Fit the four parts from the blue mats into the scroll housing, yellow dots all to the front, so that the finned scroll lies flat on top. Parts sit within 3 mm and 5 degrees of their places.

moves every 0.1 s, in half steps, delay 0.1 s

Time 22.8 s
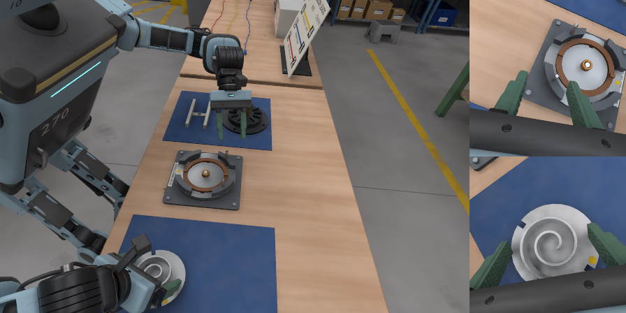C544 R468648313530579554588500452100e377606264 L505632404511574434401501485052e474611507

L514494601501472502500e444464582
L514492601501472502500
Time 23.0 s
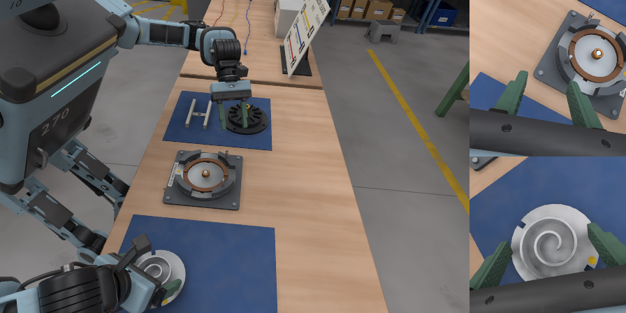C544 R468648313530579554588500452100e377606264 L507631415518575436403501474052e469608517

L515492603501472502500
L515492603500472500500
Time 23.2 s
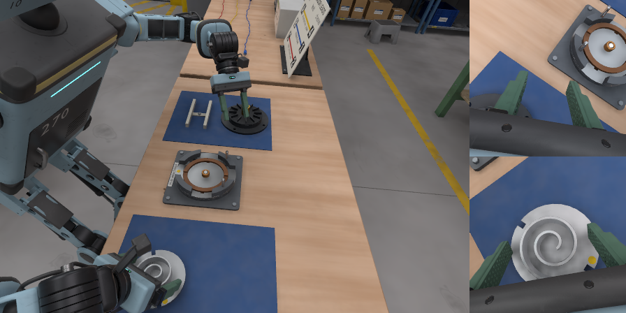C544 R468648313530579554588500452100e377606264 L509630426524575438407500464052e462604525

L513494604500472500500
L514494601501474502500
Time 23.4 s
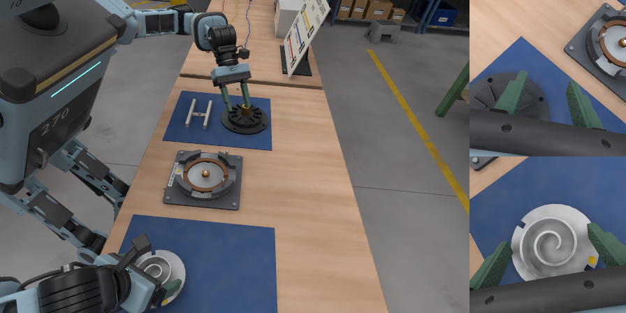C544 R468648313530579554588500452100e377606264 L510629437531575441411500454052e455600532

L514492597501474502500
L510494575501480502500
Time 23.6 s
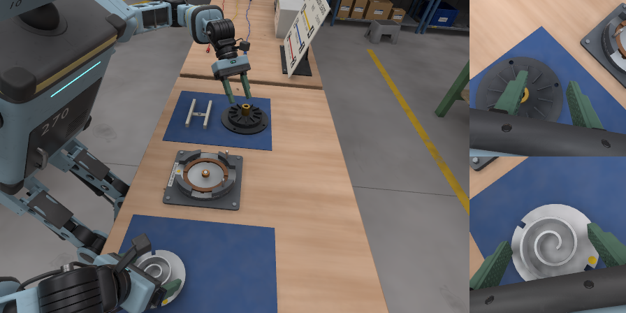C544 R468648313530579554588500452100e377606264 L512629448536575445416500446052e447595538

L507496551500486500500
L505498527500492500500
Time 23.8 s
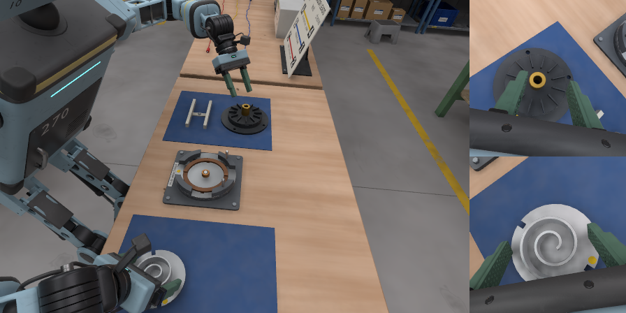C544 R468648313530579554588500452100e377606264 L513628455539575447420500440052e441590542

L502500511
hold
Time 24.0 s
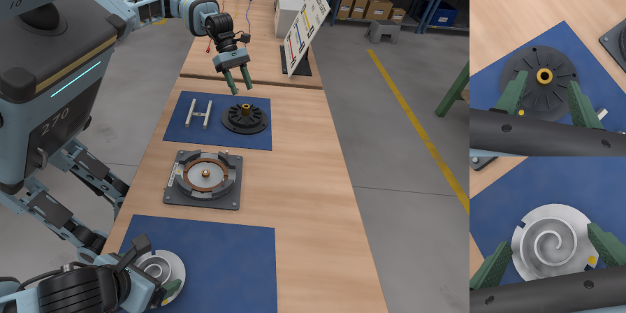C544 R468648313530579554588500452100e377606264 L513628458540575448421500438052e439588543

hold
L501500502
hold
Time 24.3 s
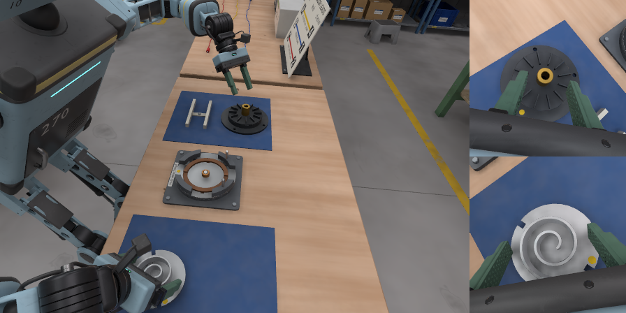C544 R468648313530579554588500452100e377606264 L513628458540575448421500438052e439588543

R500500500500500500460 L500500500
R500500500500500500460
